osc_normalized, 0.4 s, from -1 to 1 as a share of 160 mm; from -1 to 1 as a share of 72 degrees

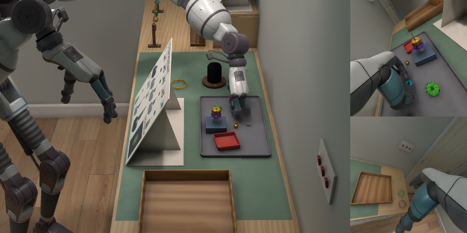R 730 -329 420, 0 0 -100, 100 0 0, 119, tips 21 -14 152, 30 130 154, 6 130 155. L 805 379 16, 0 0 -100, -66 75 0, 9, tips 25 -36 134, 27 -75 136, 9 -56 79. Base. Camera 1518 -1173 1150, -44 70 -56, 85 52 -2

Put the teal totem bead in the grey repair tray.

[0.000, 0.000, 0.000, 0.000, 0.000, 0.000, -1.00, 0.000, 0.000, 0.000, 0.000, 0.000, 0.000, 0.000, 0.000, 0.000, -0.002, 0.002, -0.031, 0.000, 0.000, 0.000, 1.00, 0.000, 0.000, 0.000, 0.000, 0.000, 0.000, 0.000, 0.000, 0.000, 0.000, 0.000, 0.000]
